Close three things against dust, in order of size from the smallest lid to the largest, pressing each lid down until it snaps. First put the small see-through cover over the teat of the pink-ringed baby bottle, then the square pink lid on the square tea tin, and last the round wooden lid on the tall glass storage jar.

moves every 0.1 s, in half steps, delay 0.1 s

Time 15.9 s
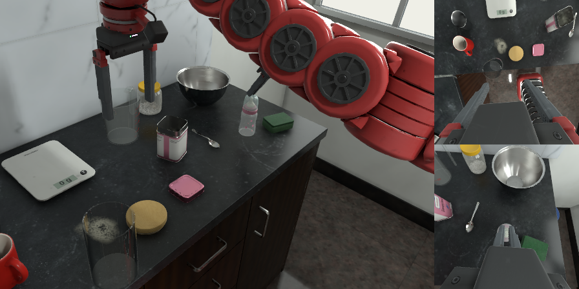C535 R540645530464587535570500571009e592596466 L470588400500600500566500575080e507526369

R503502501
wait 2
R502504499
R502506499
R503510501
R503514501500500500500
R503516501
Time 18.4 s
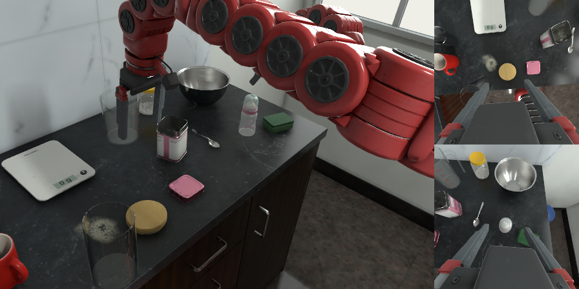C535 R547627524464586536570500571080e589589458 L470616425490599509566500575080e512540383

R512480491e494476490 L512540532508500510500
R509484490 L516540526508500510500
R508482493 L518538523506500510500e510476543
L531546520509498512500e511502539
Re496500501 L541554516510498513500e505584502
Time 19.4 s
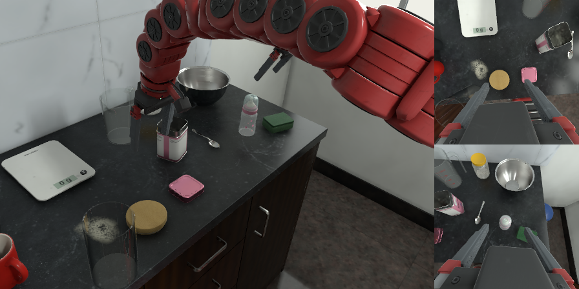C535 R549624522465587536570499571080e589585456 L475631434488598514566498575080e515540393

Re492500501 L665694528525498537500e587600631
R501500504e493500503 L639642504526496546500e591574608
Re493498503 L610588492527496547500e575536578
Re493498503 L603570490528496545500e556514562
R502496495e492498501 L616584496529498542500e551588538
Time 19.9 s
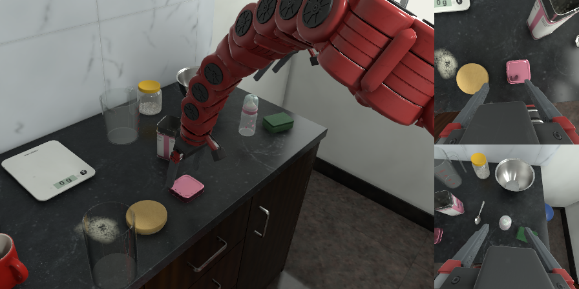C535 R549624523465587536570499571080e589585456 L491658440483597517565498576080e526551409

Re492500501 L632602503529500542500e556602539
Re492498501 L633606505e555604537
Re492498501 L633604505531500542500
Re492500501
Re493500503
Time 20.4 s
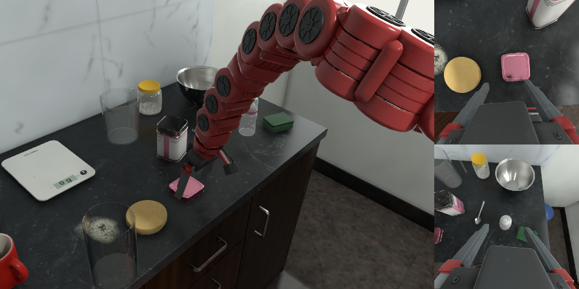C535 R548624523465587536570499571080e589585456 L504674443479596517566501575080e533564414

R504496499
Re493500503 Le500504500
Re492500501 Le502504506
Re488506502 Le500504511
Re487506501 Le497504508
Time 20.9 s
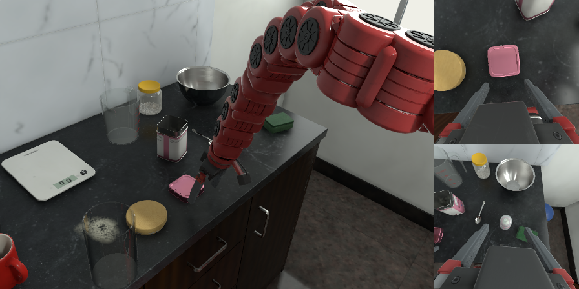C535 R549624522465587535570499571080e589584456 L505675443476595519566501576080e534564413

Re485504501 Le497502510
Re485504501 Le499502509
Re485504501 Le499502509
Re485504501 Le500502511
Re485504501 Le500502511
Re485504501 Le500502506
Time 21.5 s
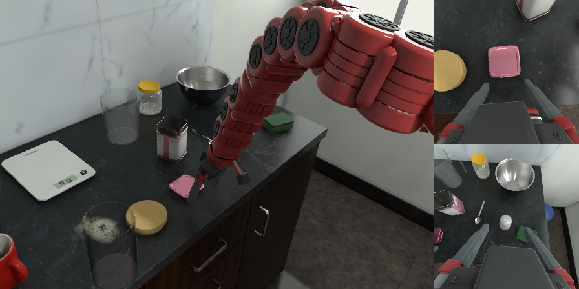C535 R549624523465587535570499571080e589584456 L505675443476595519565501576080e534564412

Re485504501 Le500502506
L501498497500500500500
L501502497
L498510501
L495516504503502501500e482524492
L492522507e478532487
L485516510e476530483
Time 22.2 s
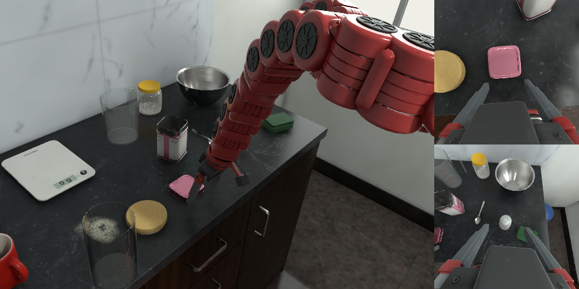C535 R549624523465587535570500571080e589584456 L505677444476595520566501575080e532567412

L479508512503500501500e476526488
L479502517e479520491
L481498516
L485496512
L488496509
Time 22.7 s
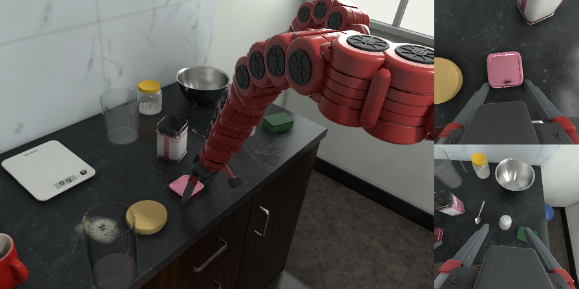C535 R549624523465587535570499571080e589584456 L500680447476595521566500575080e528571410

hold
hold
hold
L502498499500500500490
L502498499500500500490
